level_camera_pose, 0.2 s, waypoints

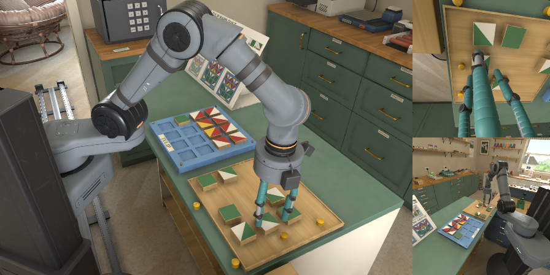R 149 614 543, -1 100 1, -96 -1 26, 61. Base. Camera 671, 0 58 81, 100 0 0
R537654386499600501404499526061 B500500500

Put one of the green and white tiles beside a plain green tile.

R538655385501600500404500527060
